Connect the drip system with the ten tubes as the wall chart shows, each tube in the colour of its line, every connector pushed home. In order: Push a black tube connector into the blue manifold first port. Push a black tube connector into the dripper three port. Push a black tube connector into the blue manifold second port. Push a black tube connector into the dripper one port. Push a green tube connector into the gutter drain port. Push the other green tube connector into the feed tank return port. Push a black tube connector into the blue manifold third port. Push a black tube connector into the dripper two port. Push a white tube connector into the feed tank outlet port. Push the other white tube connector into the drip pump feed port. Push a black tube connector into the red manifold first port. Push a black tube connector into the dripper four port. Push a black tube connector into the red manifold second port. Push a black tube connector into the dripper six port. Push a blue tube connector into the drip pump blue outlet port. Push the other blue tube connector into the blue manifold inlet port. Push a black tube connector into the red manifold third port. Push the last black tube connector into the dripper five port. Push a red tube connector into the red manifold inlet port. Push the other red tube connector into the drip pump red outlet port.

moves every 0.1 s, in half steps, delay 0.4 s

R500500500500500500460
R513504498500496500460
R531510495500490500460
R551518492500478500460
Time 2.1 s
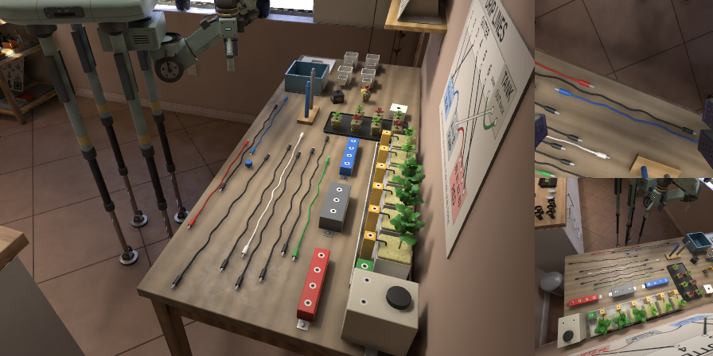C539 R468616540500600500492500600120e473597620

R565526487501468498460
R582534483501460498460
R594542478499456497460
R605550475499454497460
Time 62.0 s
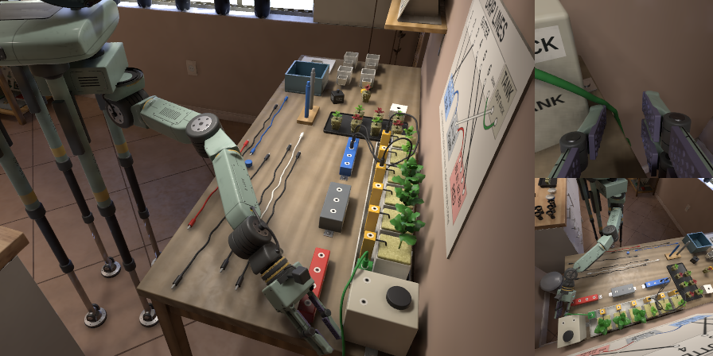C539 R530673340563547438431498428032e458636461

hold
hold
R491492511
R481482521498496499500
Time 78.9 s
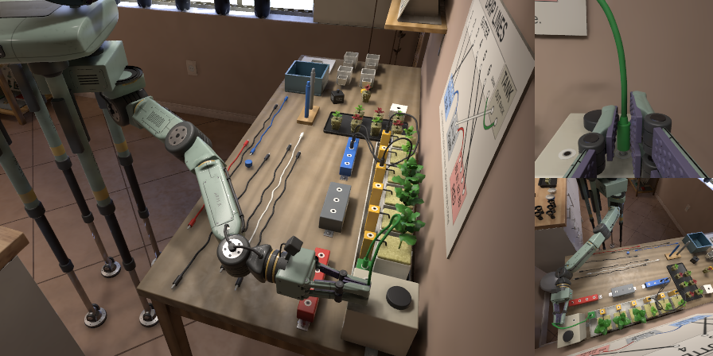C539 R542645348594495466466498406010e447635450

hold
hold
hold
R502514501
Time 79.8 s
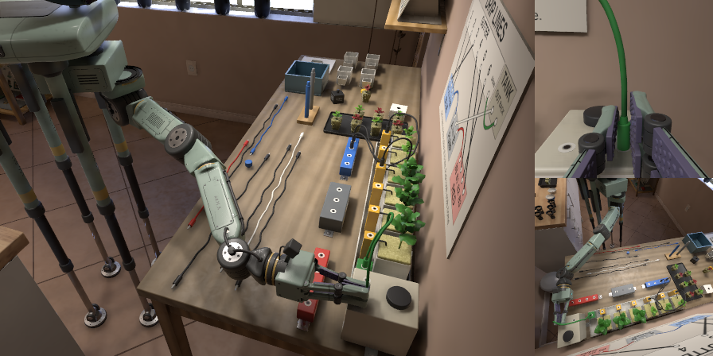C539 R542647348594494466466498406010e447637450

R484498504
R470496512501500503500
R454490524504500516500
R445488535511502532500
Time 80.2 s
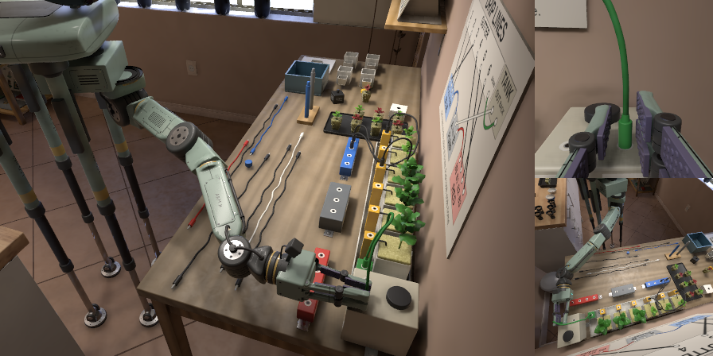C539 R543647348594496466466498406021e448636450

R440488548521508551500e534400580
R445492558529514565500e531412590
R449492572534526568500e544450604
R453492586540536571500e548484609
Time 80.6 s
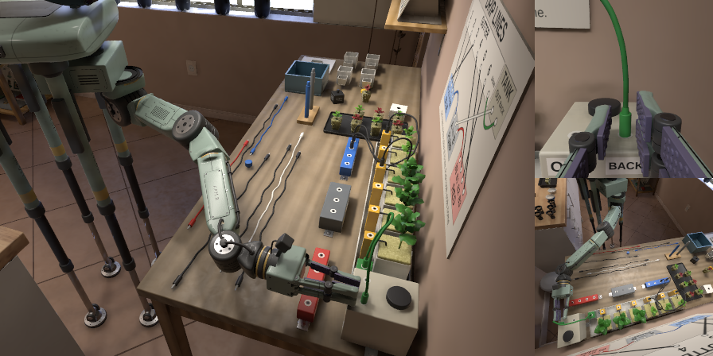C539 R536646351594501466466498406021e453628456

R461490602543542569500e537494591
R468492611545546563500e523496564
R474496624549546559500
R477500635554546554500
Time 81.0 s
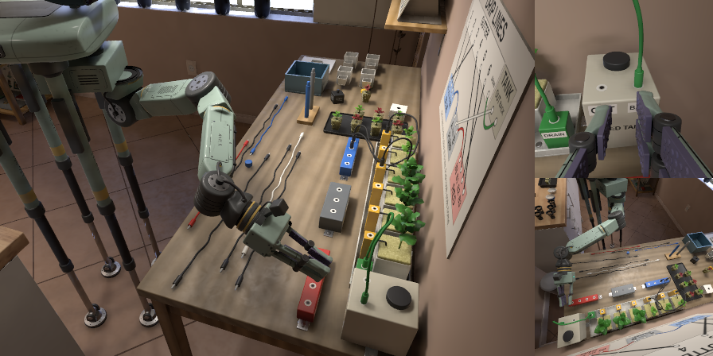C539 R524644363580546461456500410021e461611476

R483500638554544547500
R489502642551542539500
R496504643542540527500
R503508643532540516500
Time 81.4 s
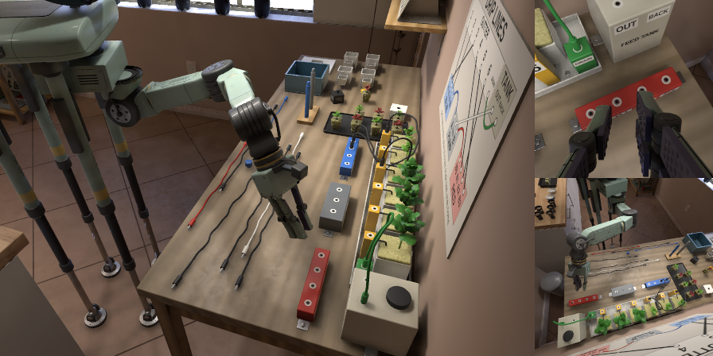C539 R517643388536587466430501429021e467610492

R507510640520538509500
R508514641511538504500e509494621
R511518640503538502500
R512520639501538503500
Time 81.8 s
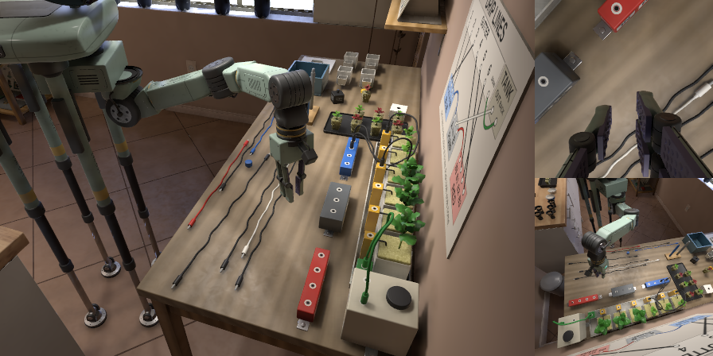C539 R514643418503600494411501455021e468609495

R515526638501542503500
R515530634502542501500
R515538634502540501500
R516546625502538501500
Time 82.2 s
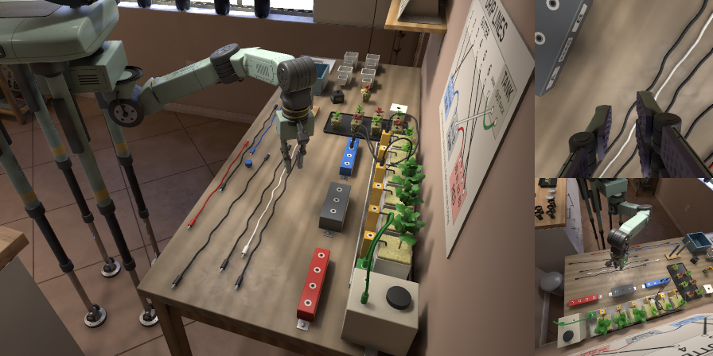C539 R516646448501600503402501482021e470608520

R514552603501530503500
R512556583502520501500
R507556552502510501500
R504552530
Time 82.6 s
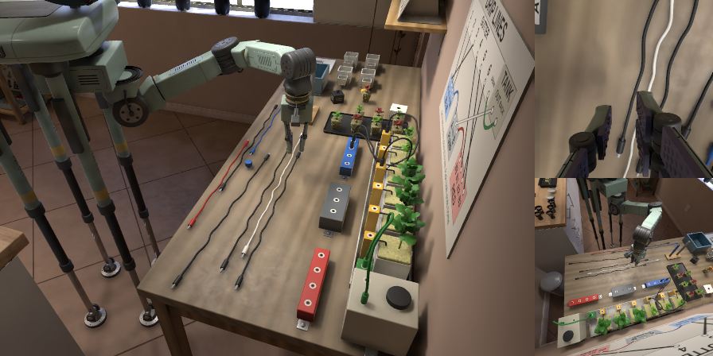C539 R519653477501600503401501513021e466613546

R502530513
R500508504500500500500
hold
hold
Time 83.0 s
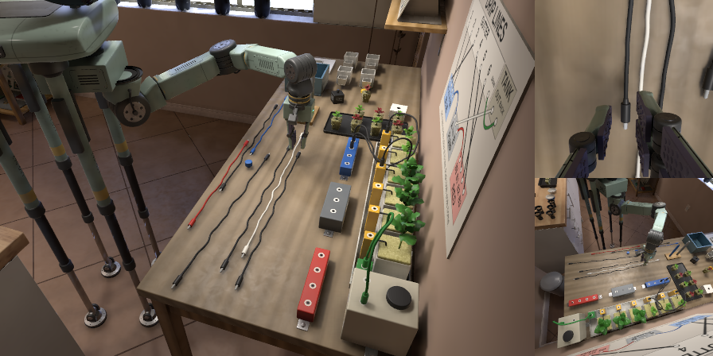C539 R522665496501600503404500530021e462620560

R502514497500500500495
R502528497497502501500
R500534496
R499530497497500501500
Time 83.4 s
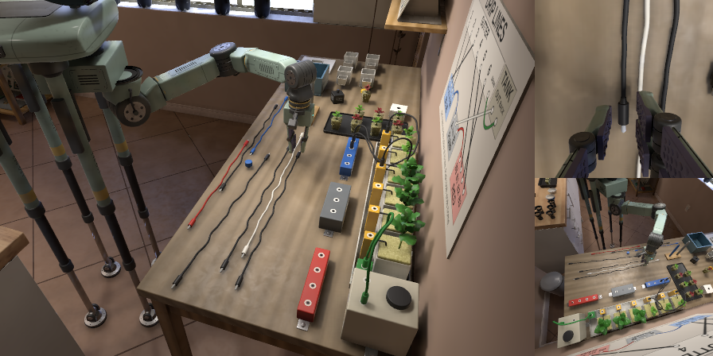C539 R522668497501600503405500530021e461622561

R498522499
R499514502500500500484
R499508502
hold
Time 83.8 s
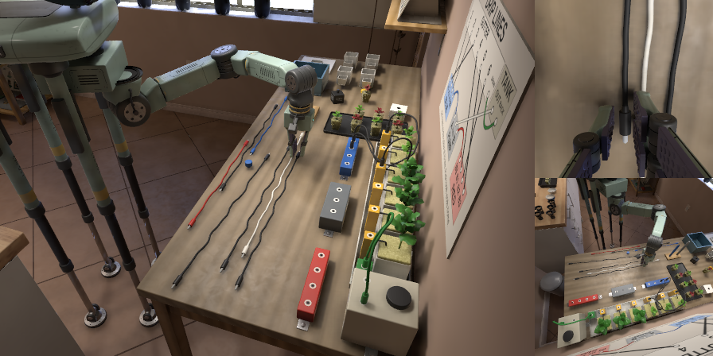C539 R522673497500600502405500531016e462624562

R502508501
hold
hold
hold
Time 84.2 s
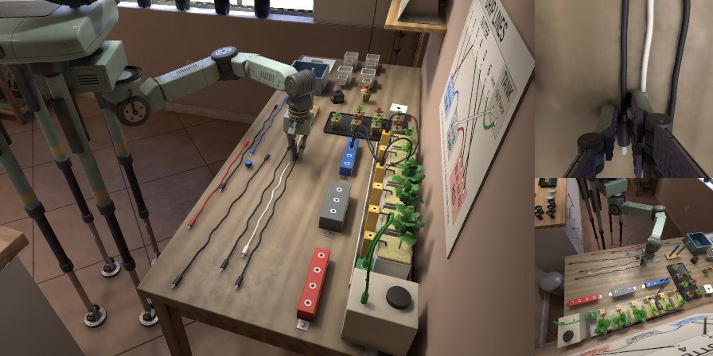C539 R522676496500600501405500531012e462626562

hold
R503486499
R505460496501494498500
R509438489500480500500
R511432481500464500500
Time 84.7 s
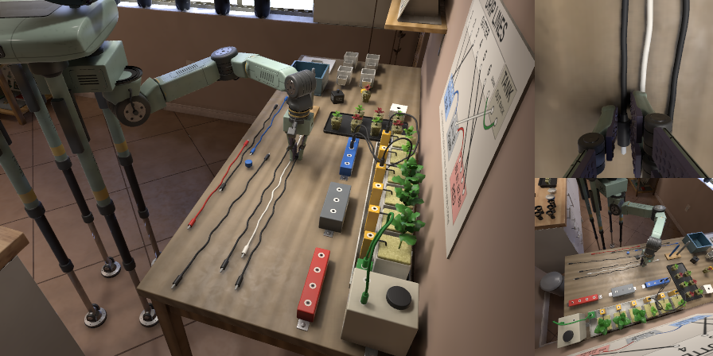C539 R522676496500600501405500531011e462626562

R515442479500446500500
R517454478496434500500
R520462474489430498500
R520470474482430494500
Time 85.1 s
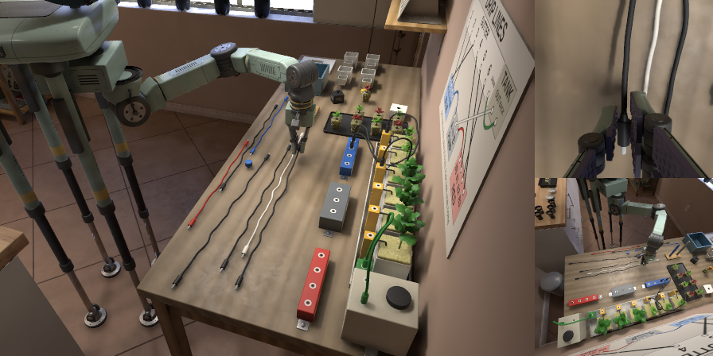C539 R523666495500600501402500520011e462622560

R521476475473432487500
R521480475467436481500
R523486476466440475500e474516552
R526488478464440470500e472520556
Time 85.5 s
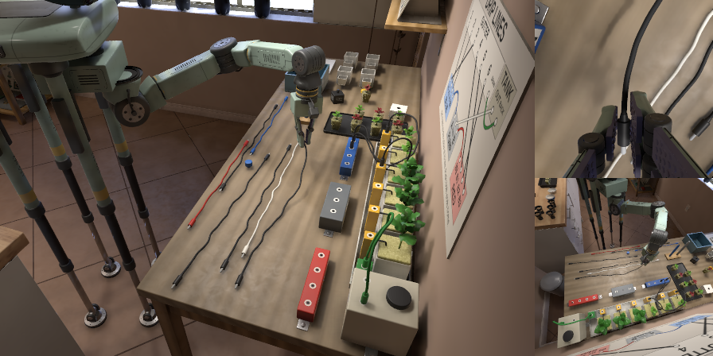C539 R527656489501600496404500472011e464615554

R527490481469440466500
R526492483473440463500
R527496486477440459500
R528498488481440457500
